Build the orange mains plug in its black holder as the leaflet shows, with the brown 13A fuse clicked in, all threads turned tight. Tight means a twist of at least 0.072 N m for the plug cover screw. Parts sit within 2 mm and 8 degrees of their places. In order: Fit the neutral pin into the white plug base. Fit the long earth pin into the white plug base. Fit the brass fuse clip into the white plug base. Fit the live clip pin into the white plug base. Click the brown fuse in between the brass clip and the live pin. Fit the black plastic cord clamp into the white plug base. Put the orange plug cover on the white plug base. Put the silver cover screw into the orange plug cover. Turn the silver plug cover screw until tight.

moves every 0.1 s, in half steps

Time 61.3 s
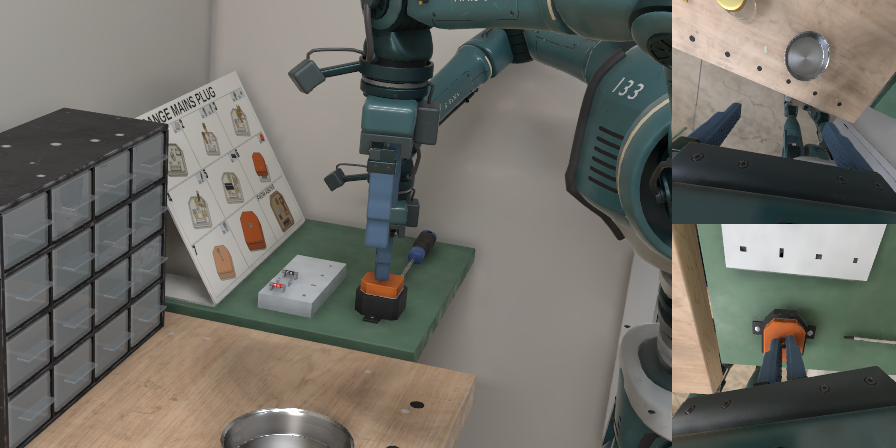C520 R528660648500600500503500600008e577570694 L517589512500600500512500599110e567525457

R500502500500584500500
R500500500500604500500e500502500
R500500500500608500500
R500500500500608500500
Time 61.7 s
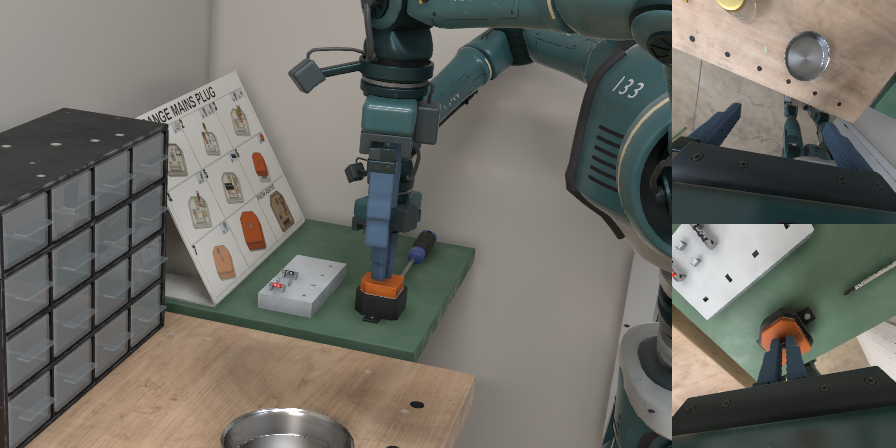C520 R528660648500600500571500570008e577571694 L517589512500600500512500599110e567524457

R500500500498610502500
R500500500498610502500e502504500
R500500500500608500500
R500500500500608500500
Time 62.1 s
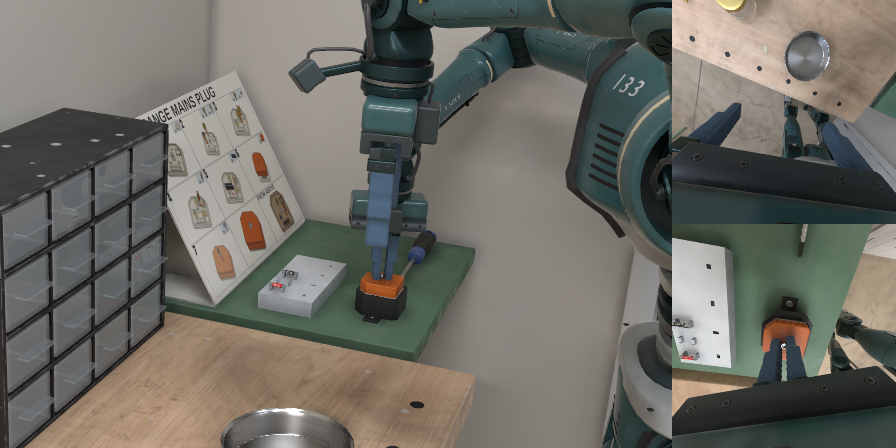C520 R528660648500600500600500497008e578572694 L517589512500600501512500599110e567524457

R500500500500608502500e502506502
R498500500498608502500
R498500500498608502500
R498500500500608502500e498500500
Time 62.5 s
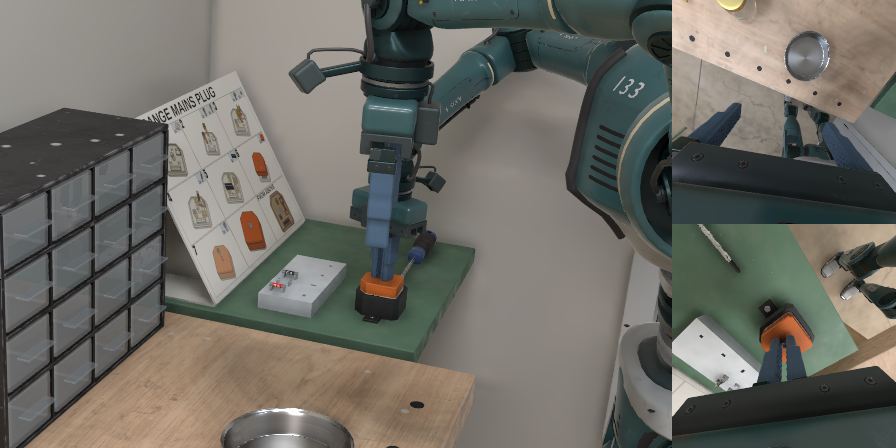C520 R528660648500600500567500426008e579574695 L517589512500600501512500599110e567525457

R498500500500608500500
R498500500498610500500
R498500500500608502500
R498500500500608502500e500502500
